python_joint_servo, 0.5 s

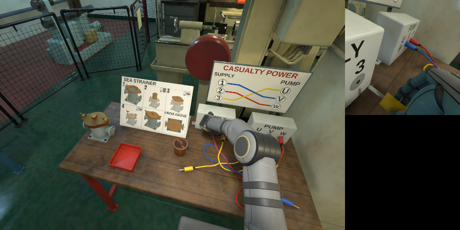R joints -3 61 21 73 108 -64 -25, 616 37 58, 37 0 -93, 0 -100 0, 15, tips 14 23 104, 18 50 105, 4 50 105. Torso joints 579. Base. Camera 20 179 754, 70 17 -70, 24 -97 0
arm.servo_j([-0.053, 1.060, 0.372, 1.273, 1.877, -1.118, -0.445])
arm.gripper.move(0.015)
arm.move_thumb(0.014, 0.023, 0.104)
arm.move_index(0.018, 0.050, 0.105)
arm.move_middle(0.004, 0.050, 0.105)
torso.move(0.579)
base.move(0.000, 0.000, 0.000)

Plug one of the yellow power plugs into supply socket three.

arm.servo_j([-0.070, 1.151, 0.376, 1.103, 1.889, -1.145, -0.526])
arm.gripper.move(0.000)
arm.move_thumb(0.014, 0.043, 0.098)
arm.move_index(0.017, 0.038, 0.100)
arm.move_middle(0.004, 0.044, 0.102)
